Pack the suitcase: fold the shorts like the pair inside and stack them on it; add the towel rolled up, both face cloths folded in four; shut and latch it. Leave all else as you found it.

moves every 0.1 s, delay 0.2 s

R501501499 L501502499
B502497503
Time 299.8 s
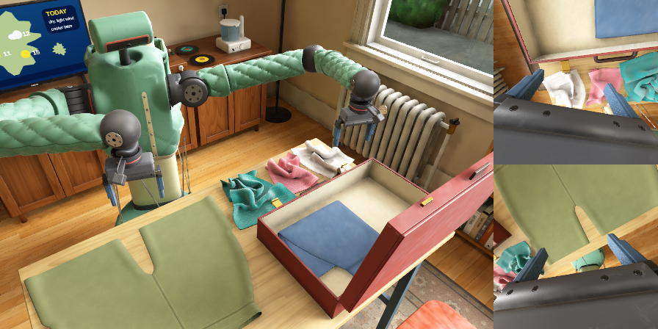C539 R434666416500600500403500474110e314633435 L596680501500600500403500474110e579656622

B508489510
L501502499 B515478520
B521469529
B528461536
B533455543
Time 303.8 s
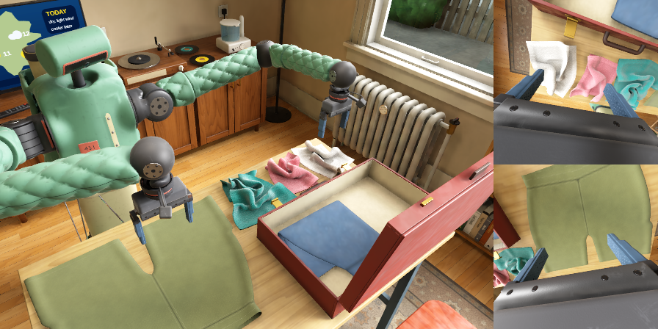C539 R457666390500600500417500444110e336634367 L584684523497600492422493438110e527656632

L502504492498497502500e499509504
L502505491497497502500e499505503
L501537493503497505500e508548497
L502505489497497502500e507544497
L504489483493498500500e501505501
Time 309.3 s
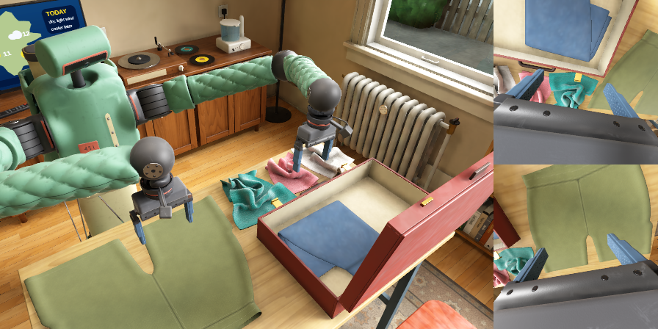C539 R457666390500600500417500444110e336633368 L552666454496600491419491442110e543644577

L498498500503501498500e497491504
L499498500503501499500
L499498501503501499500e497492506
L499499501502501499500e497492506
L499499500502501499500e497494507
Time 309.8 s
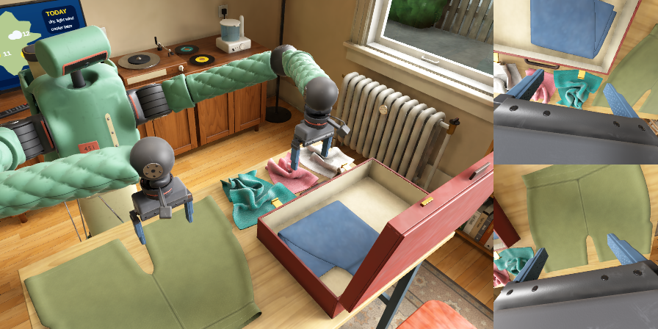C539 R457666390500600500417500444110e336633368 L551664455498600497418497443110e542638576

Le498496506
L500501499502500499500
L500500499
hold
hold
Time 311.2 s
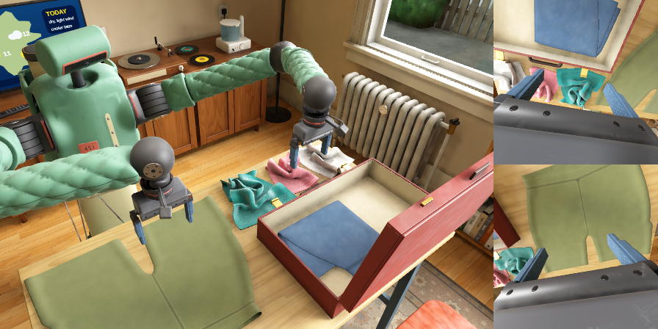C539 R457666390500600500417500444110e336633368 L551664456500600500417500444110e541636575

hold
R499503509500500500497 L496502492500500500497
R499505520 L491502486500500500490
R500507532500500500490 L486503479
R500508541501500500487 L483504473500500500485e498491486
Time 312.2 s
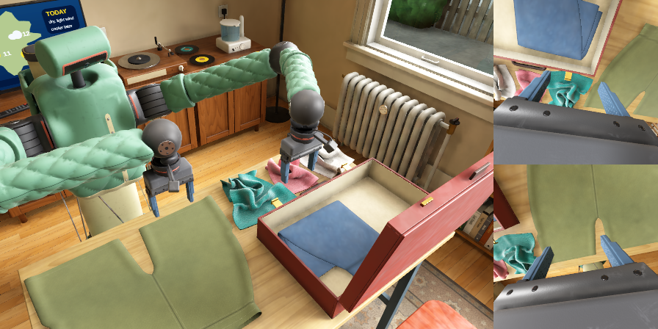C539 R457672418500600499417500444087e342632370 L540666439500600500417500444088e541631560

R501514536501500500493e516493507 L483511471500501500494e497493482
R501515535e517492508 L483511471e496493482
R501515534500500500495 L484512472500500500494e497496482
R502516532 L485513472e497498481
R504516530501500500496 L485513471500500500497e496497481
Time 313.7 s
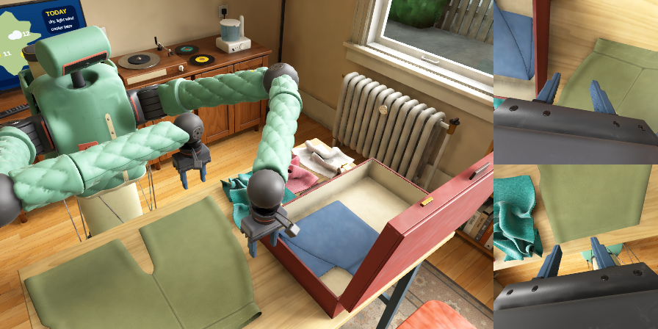C539 R463701469500600500417500444050e374636380 L514696393500600500417500444051e533634515

R505529519 L488538472e494511478
R505528518 L489539472
R504525513 L490533477
R503518508 L493523484
R502509504 L496513491
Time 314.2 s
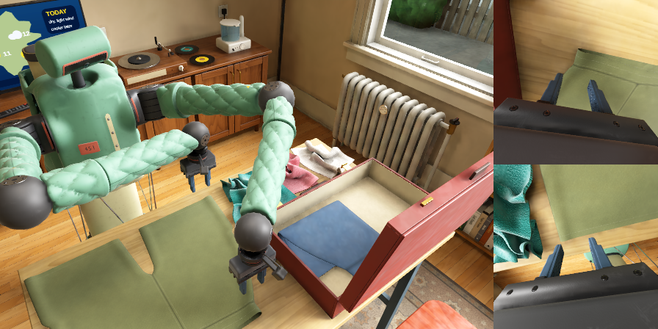C539 R466716480500600500417500444047e385642385 L508715380500600501417500444047e529643500

R500503501500500500497
R500501499500500500497
hold
hold
hold
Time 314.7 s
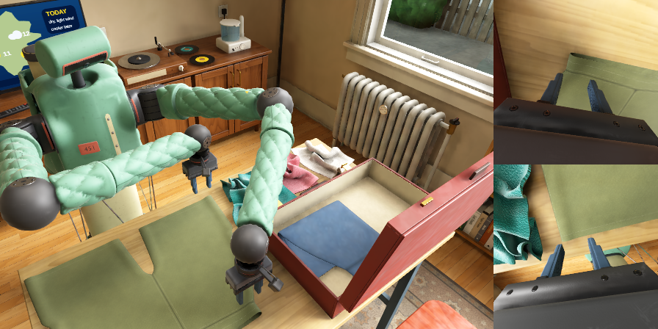C539 R466717481500600500417500444044e387643385 L507718378500600500417500444047e528645498

hold
hold
R499502498
hold
R500502498
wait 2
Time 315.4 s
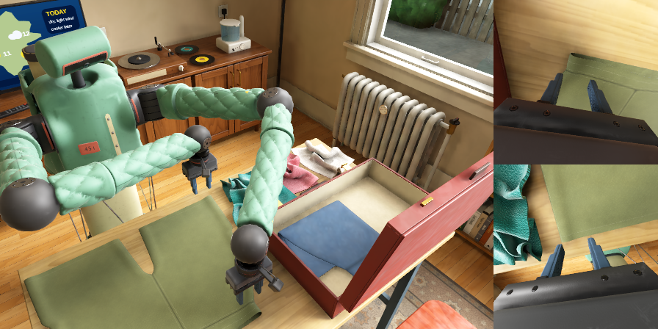C539 R466718481500600500417500444044e386643385 L507718378500600500417500444047e528645498

R501509499 L499509497
R502517498 L499517495
R503521498 L498522494e501504501
R503519498501499499500 L498521494e500502499
R503519499 L498519495
R502518498 L498518495
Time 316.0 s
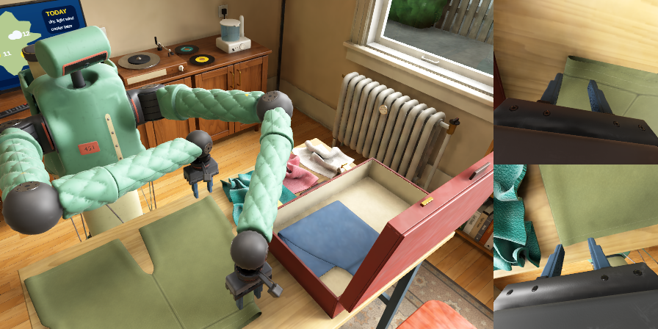C539 R467724481500600500417500444044e388648385 L506724376500600500417500444047e528648495

R502512499 L499513497499500500500
hold
R500501499 L500501499
hold
hold
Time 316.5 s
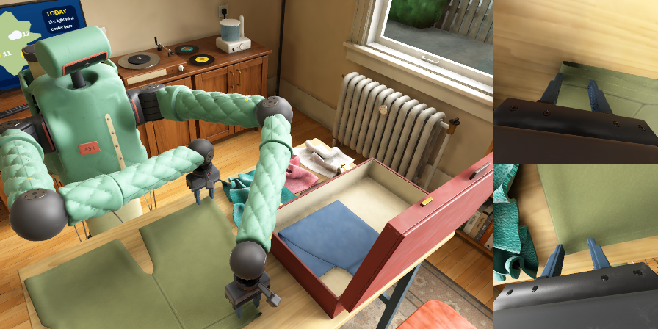C539 R468730481500600500417501444044e389651385 L506730375500600499417500444047e528650494

hold
R500502499 L500503499
R500503499 L500504499
R500504499 L500505499
R500504499 L500505498
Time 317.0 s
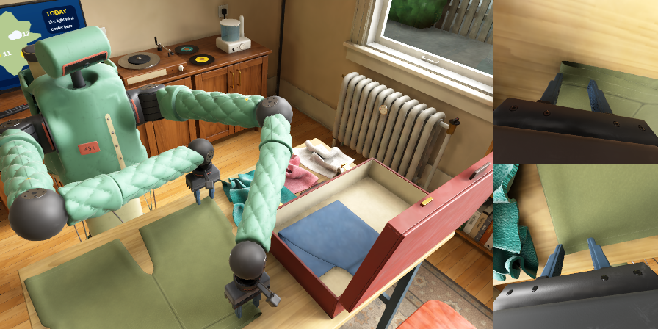C539 R468730480501600500417501444044e389651385 L506730375500600499417500444047e528651494

R500504499 L500505498
R500504498 L499505499
R499504498 L499505499
R499504499 L500505499
R500504499 L500505499500500500497
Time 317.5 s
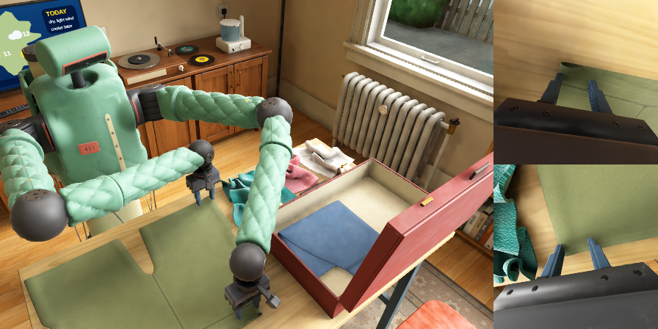C539 R468732480501600500417501444044e389652385 L506732375500600499417500444047e528652494

R500504499 L500505499
R500504499 L500506498
R500504499
R500504499
R500504499500500500492 L500506499501500500493
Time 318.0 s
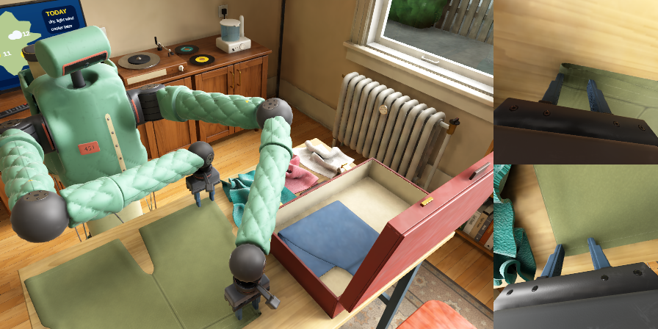C539 R468733480501600500417501444044e389653385 L506733375500600499417500444044e528652494

R500504499
hold
hold
R500504499500500500494 L501505499500500500493
hold
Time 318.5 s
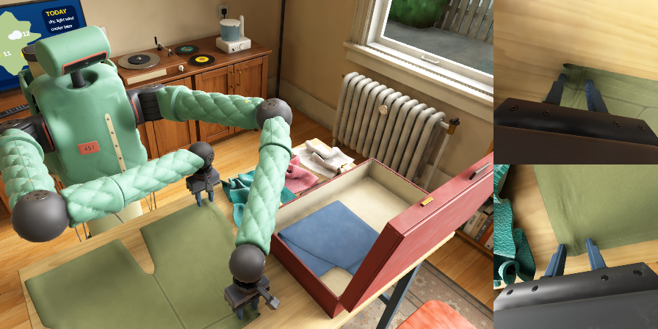C539 R468733480500600500417500444037e390653385 L506733375500600500417500444037e528652494

R500504499501500500493 L500505499500499500493
R500503499 L500506499
R500503499500500500493 L500505499501500500494
hold
R500504500500500499493 L500506499500500500492
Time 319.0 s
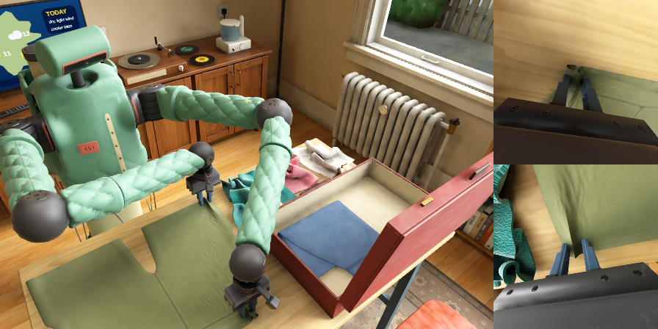C539 R468733480500600500417500444018e390653385 L506733375500600499417499444019e528653494

hold
R500504499501500500496 L500505499500500500496
R500503499
hold
R500504499
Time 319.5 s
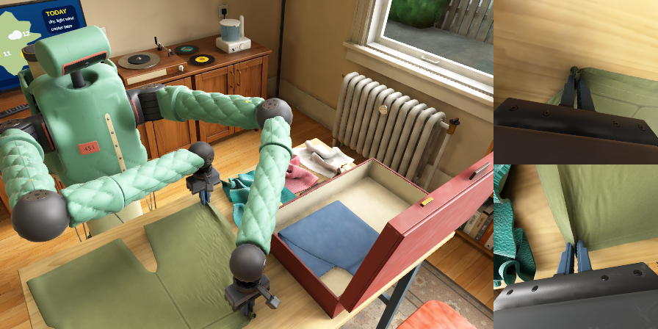C539 R468733480500600500417500444008e390653385 L506733375500600499417499444007e528653494

hold
hold
hold
hold
hold
hold
hold
hold
hold
hold
hold
hold
hold
hold
L500506498
hold
hold
L501505498
hold
hold
hold
hold
L500506499
hold
L500505498
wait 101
R497498498 L499502498501500499500
R495491496 L498498497
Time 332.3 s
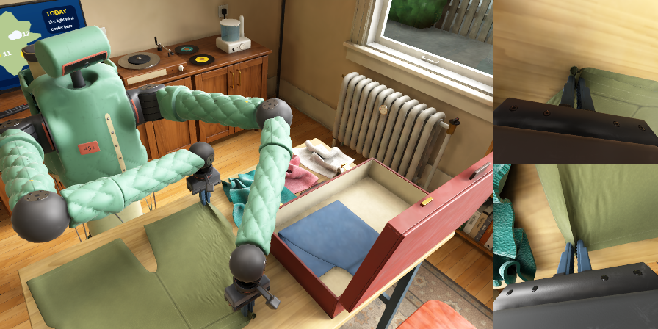C539 R468733480500600500417500444008e390653385 L506733375500600499417499444007e528653494

R491482493501501499500 L496493495501500499500
R489476492501501498500 L494488494501500499500
R487473491501500498500 L492485493501500498500
R487475491501500499500 L493486494501500498500
R487477491501500499500 L493488494
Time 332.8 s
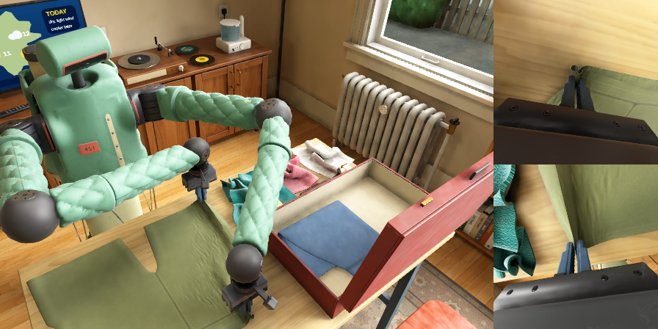C539 R464724477502600501417503444007e382648381 L504728373502600501417502444006e526650491

R487477489501500499500 L493489493501500499500e495487498
R486477488501500499500e479483494 L493489493501500498500e494485496
R485477488501500499500e478483494 L492488492501500498500e494486496
R484477488501500499500e477485493 L491488492501500498500
R483478488501500499500e476486493 L491489492
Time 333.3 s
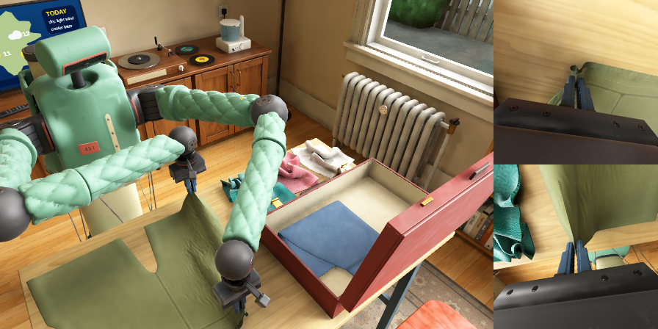C539 R457710472505600503417505444007e370641377 L500721371505600503417505444006e522645488

R482480486501500499500 L491489492501500499500
R482481486502500499500 L490490491501500499500
R482482486 L489491491501500498500
R482483485501500499500 L490491491
R480483485 L490491491501500499500
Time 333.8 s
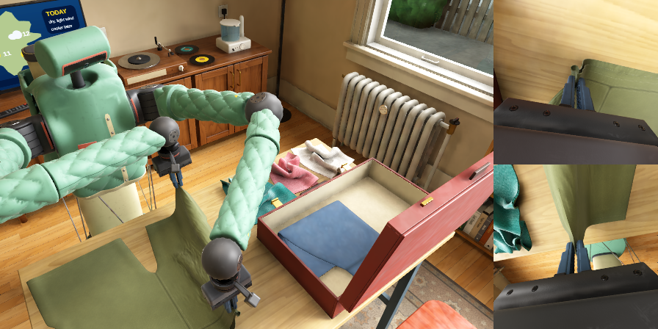C539 R447698466507600505417509444007e355637372 L494714367507600505417508444006e517641483

R479484485501500499500 L489492491502500499500
R479485484e467492493 L488492490502500498500
R478486483501500499500e466493494 L488493489
R478488483501500499500e465495494 L488494489501500499500
R478490483501500499500e466498495 L488495490501500499500
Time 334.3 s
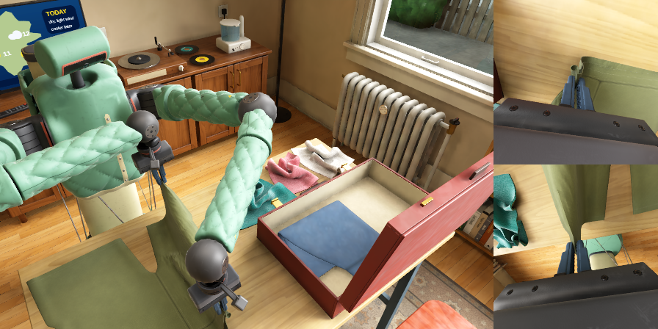C539 R436689458510599506418511444007e338635367 L488708362510599507418512445006e512639477

R478492483501500499500e464499495 L487496490501500498500
R477492482501500499500 L488497490
R477493483501500499500 L488497490501500499500e489490493
R477495483501500499500 L489497490501500498500
R477496482501501499500 L487498489
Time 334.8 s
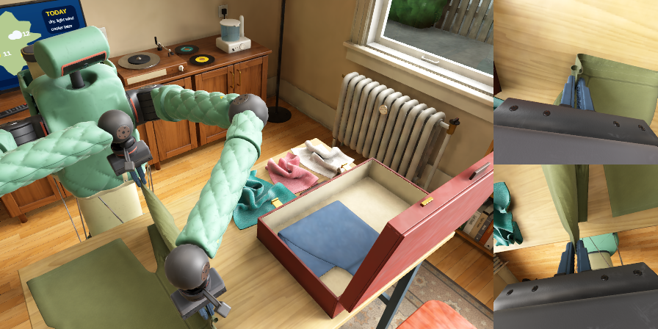C539 R423683449513599508418515445007e318637364 L481705358512599509418515445006e505637471

R477498482501500499500 L488500489501500499500
R477500482501500499500e459506500 L488501490501500499500
R477502482501500499500e459506502 L488502490501501498500
R477504483501500499500e459508503 L489503490
R476505482501500499500e458511504 L488504489501500499500
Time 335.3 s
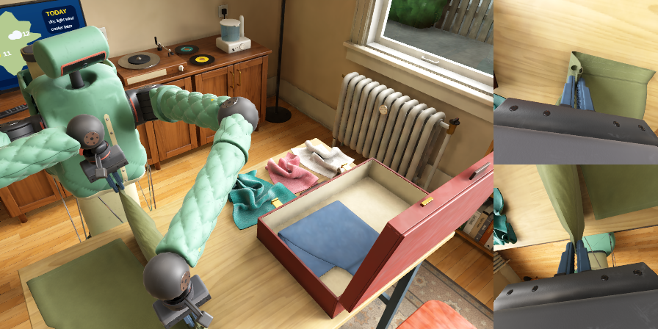C539 R409681439516598510418518445007e297643364 L473703352515598511419518445006e498636464

R477506483501500499500e459513504 L488504490501500499500
R477508483501500499500e459513506 L488505490501500498500
R478509483501500499500e459512508 L489506490
R479509483501500499500e459513509 L489507490501500499500
R479511484501500499500e459512511 L489507491501500499500
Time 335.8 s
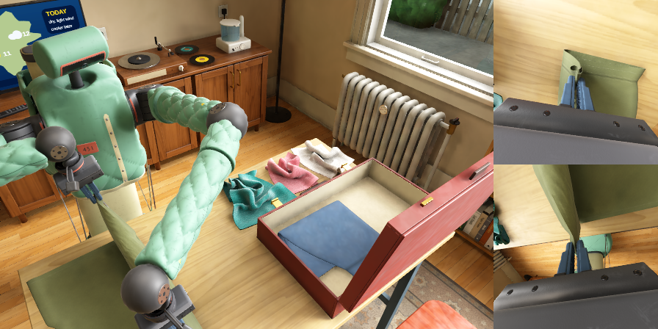C539 R395683430518598511419522446007e275651366 L466705347518598512419522446006e491638458

R479514484 L489509490501500498500
R479515484501500499500 L490510490
R480517484502500499500 L490511491500500499500
R480518485 L490511491501500498500e486498492
R482518486501500499500 L491510492e486498491
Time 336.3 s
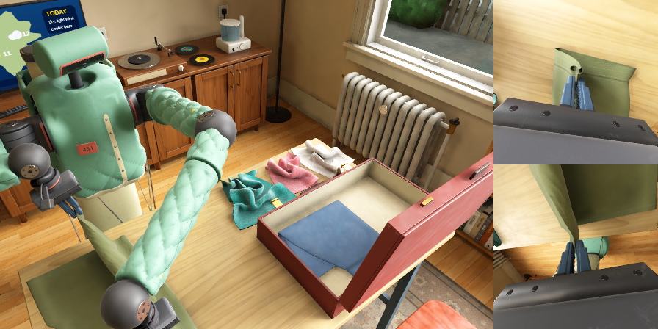C539 R383690421521597513420525446007e255660372 L459708342520597514420525446006e484641452

R482519486 L490511492501500499500e487500492
R482520487501500499500 L492513492501500499500e487501492
R483522487501500499500 L491514492
R484523487501500499500 L492514492500500498500
R485524488501500499500 L493514493501500498500
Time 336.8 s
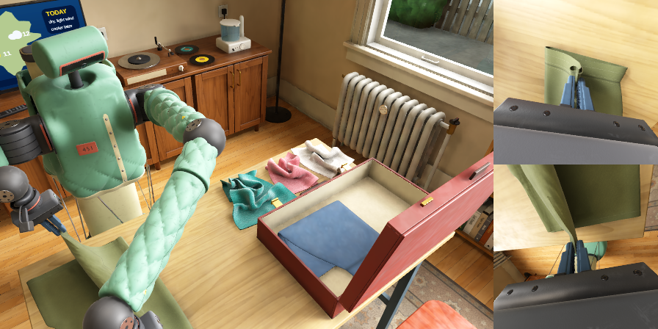C539 R372700414523596515420528447007e239668381 L453714338523596516420528446006e476644446

R485524489 L493515493
R486524490501500499500 L494514493501500499500
R487525490501500499500 L493515494501501498500
R487526490501500499500 L494515494
R488527490501500499500 L495516494500500499500
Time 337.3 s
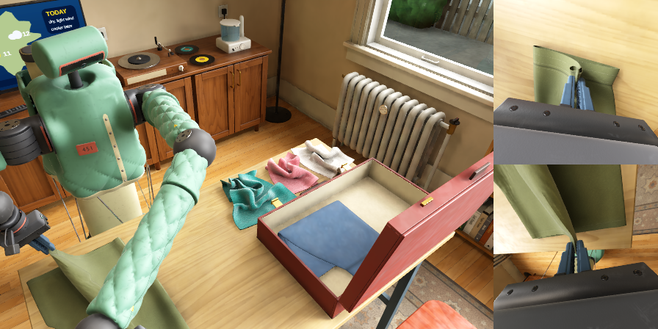C539 R363713408526595517421531447007e226674389 L448721334526595518421531447006e470650442

R489527491501500499500 L495517494501500498500
R490527492501500499500 L495517495e487501493
R492522494 L497513496500500499500
R495516496500500499500 L498510497500500499500
R498509497
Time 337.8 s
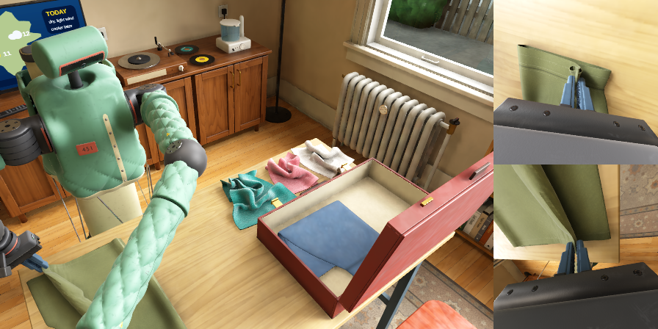C539 R357727403528594519422534448007e218678397 L444729332528594519422534447006e465654438

R500504499
L502502499
hold
hold
hold
hold
